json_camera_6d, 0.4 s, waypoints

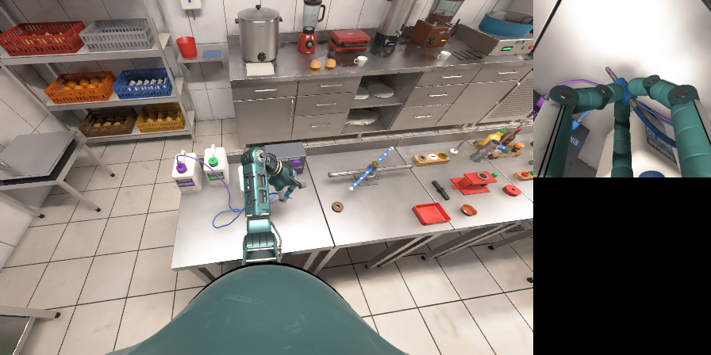R 74 66 794, 20 64 74, -93 36 -6, 10, tips 0 -8 147, 14 8 151, -14 8 151. Base. Camera 829, 0 -61 -79
{"arm": {"position": [0.074, 0.066, 0.794], "rotation": [0.305, 0.677, -0.670, -0.931, 0.360, -0.060], "gripper": 0.010, "thumb": [0.000, -0.008, 0.147], "index": [0.014, 0.008, 0.151], "middle": [-0.014, 0.008, 0.151]}, "base": [0.000, 0.000, 0.000]}

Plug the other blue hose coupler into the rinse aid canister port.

{"arm": {"position": [0.012, -0.010, 0.787], "rotation": [0.479, 0.625, -0.617, -0.873, 0.262, -0.412], "gripper": 0.000, "thumb": [0.000, -0.002, 0.144], "index": [-0.012, -0.003, 0.133], "middle": [0.013, -0.002, 0.134]}, "base": [0.000, 0.000, 0.000]}
